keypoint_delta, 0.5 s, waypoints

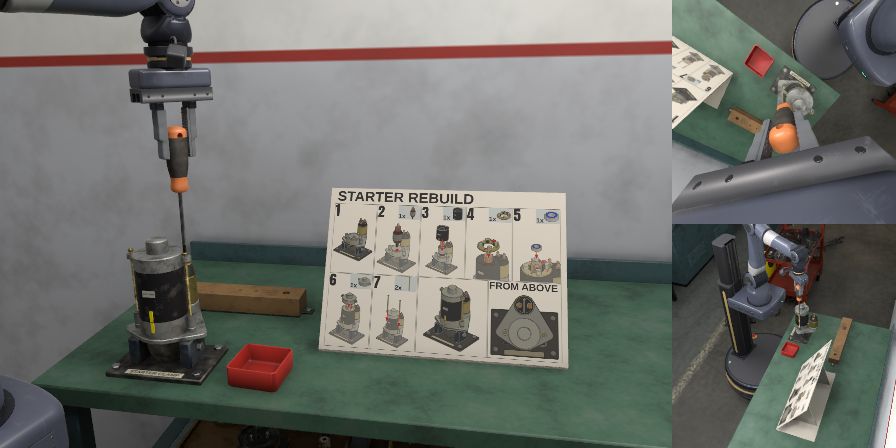R -246 125 884, -1 100 -1, -77 -1 -63, 31. Camera 495, -1 27 96, 100 2 0

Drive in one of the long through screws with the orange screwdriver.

R496503499499500446504501552
